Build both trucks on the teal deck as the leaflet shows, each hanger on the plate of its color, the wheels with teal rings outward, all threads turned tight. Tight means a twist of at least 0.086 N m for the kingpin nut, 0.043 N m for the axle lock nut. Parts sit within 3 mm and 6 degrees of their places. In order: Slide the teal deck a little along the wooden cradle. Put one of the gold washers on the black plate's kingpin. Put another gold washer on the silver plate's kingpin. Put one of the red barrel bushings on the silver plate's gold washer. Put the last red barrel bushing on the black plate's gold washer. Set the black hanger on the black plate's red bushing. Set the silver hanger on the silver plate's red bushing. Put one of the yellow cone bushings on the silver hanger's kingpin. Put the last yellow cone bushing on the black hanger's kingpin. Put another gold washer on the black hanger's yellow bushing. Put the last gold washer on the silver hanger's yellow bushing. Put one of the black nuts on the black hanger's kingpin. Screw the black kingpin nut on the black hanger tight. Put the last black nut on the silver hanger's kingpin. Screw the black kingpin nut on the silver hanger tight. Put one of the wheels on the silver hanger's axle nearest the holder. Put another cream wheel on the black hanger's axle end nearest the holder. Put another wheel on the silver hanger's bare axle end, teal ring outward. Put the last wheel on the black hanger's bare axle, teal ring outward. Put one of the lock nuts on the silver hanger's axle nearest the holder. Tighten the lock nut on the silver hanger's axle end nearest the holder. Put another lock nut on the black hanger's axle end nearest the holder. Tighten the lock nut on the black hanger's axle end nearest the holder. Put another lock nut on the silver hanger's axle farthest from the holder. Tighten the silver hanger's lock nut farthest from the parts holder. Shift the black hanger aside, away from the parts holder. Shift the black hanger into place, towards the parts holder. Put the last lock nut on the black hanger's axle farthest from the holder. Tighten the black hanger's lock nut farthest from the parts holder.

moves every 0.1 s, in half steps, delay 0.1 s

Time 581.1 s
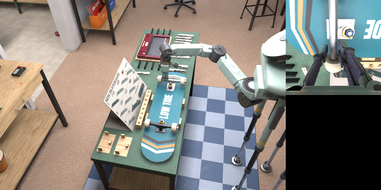C546 R521811579500600500476500403027e607773591

R500500500500500500483
hold
hold
hold
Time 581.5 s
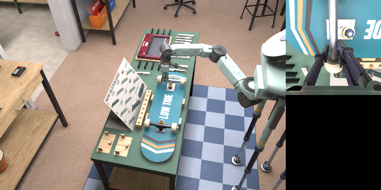C546 R521811579500600500476500403020e607773591

hold
hold
R498500501500500500492
hold
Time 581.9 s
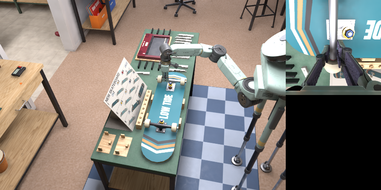C546 R521811579500600500476500403018e607773591

R498500501500500500510
R498500501500500500509
R500500500
hold
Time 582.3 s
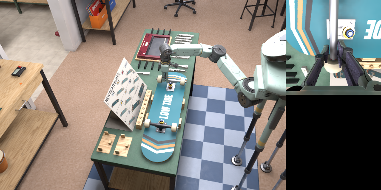C546 R521811579500600500476500403024e607773591

hold
hold
R500478500
R500456496500504500497
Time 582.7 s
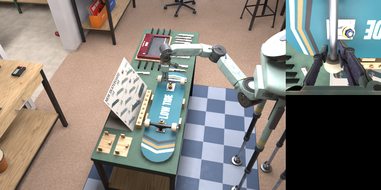C546 R521811579500600500476500403027e607773591

R497450476500512500500
R494460454500522500500
R491476437500530500500
R490492428500536500500
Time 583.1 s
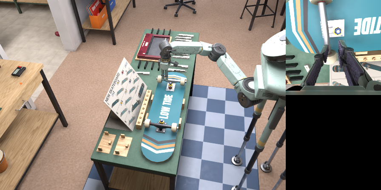C546 R520802573500600500466500406024e605768589

R489502422500538500500
R489504422500540500500
R490502421500538500500
R491502425500538500500
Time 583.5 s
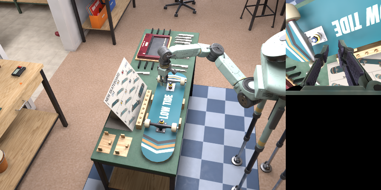C546 R518802557500600500441500419024e601765585

R490502424500538500500
R489502422500540500500
R489502422498538501500
R490500424498538501500e475480468
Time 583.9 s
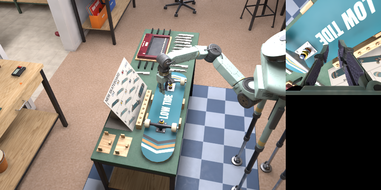C546 R516802541500600501421501438024e595762580

R490500421498538501500
R490502424500538500500
R490502424500538500500
R490502424500538500500e461510468
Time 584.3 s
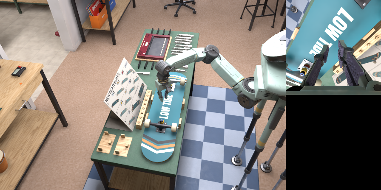C546 R513803525500600501408500462024e589758572

R490502421498538501500e458514467
R490504424498538501500
R490500424500538500500
R489500422500540500500e464504454
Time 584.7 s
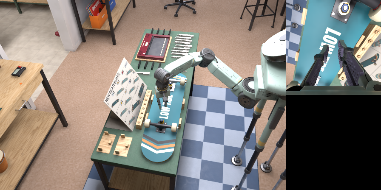C546 R511803509500600500401500488024e582759565

R490502424500538500500e463514457
R489504426498538501500e463510453
R492502434498532501500
R494500449500524500500
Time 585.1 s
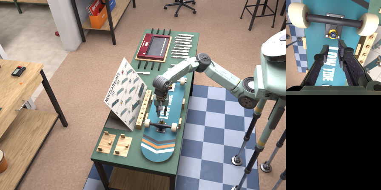C546 R509803493500600500401500516024e574760555

R496500472500514500500
hold
hold
hold
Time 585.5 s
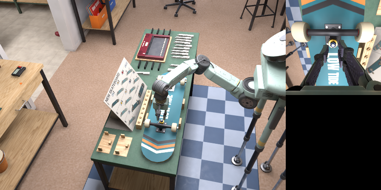C546 R508804488501600500403500524024e571759550

R500506500500506500500
R503512501500514500500
R503518501498518501500
R501522502499520503500
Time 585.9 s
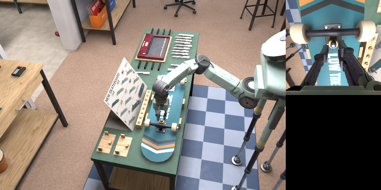C546 R509805488500600500405500530024e572759550

R500526500501514502500
R502526499500508500500
R501518497
hold
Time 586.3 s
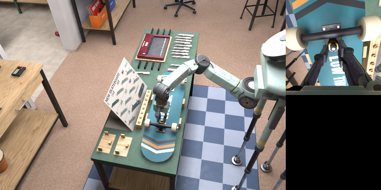C546 R509810488500600500408500539024e572761552

R500500500
hold
R500500500500500500485
hold
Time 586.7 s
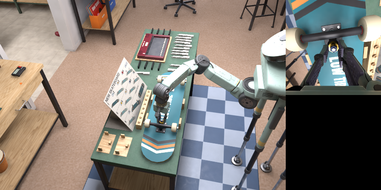C546 R509811488500600500408500539024e572761552

hold
hold
hold
hold
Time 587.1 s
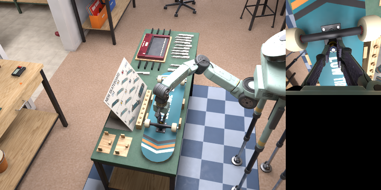C546 R509811488499600500408500539017e572761552

R500500500500506500500
R500500500500544500500e495514503
R500500500500584500500
R500500500500606500500
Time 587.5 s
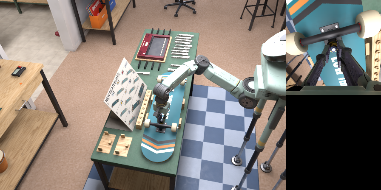C546 R509811488500600500417500556017e571762552

R498500501500604500500e500502500
R499500503500566500500
R499500503500526500510
R501500502500506500506
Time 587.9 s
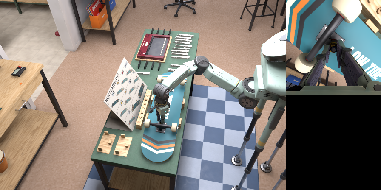C546 R509811487500600500461500592017e571762552

hold
R500500500500500500500
hold
hold
R502478499
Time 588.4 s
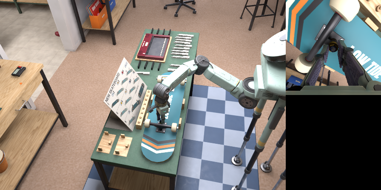C546 R509811488500600500462500593023e571762552

R506454498500500500540
R522432493500500500540e511474495
R539422490500500500540e516468499
R551414487500500500540
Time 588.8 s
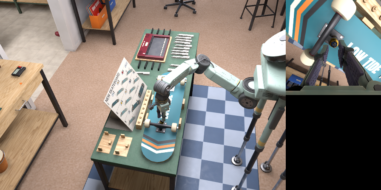C546 R511803487500600500462500593027e572759551

R554418487500500500540
R547432489500500500540e515476498
R535446492502500499538e501496494
R518472495e494506494
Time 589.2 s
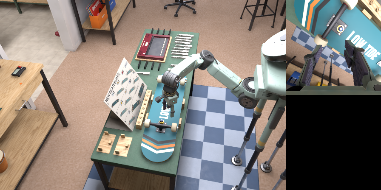C546 R521786485499600500462500593061e577751551

hold
R500500500
hold
hold
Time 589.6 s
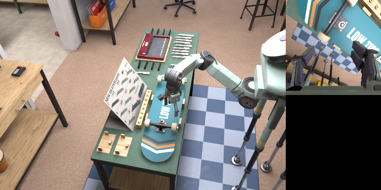C546 R523782484499600500462500593090e576752551

hold
hold
hold
hold
